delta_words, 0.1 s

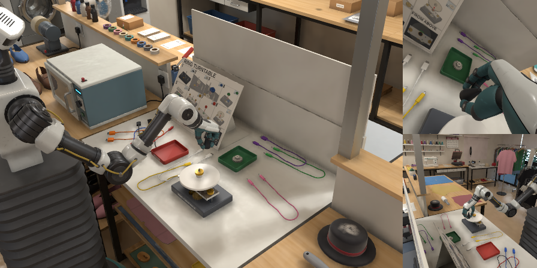R -22 934 1344, -1 100 0, 83 1 56, 17, tips 15 30 124, 24 63 125, 6 62 125, -10 40 57, -21 40 52. Camera 1955, -2 55 83, 100 5 0

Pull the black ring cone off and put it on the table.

R right 9 down 36 away 35 cw 4 close 15t502521493i498490497m500490496r500500499l500500500
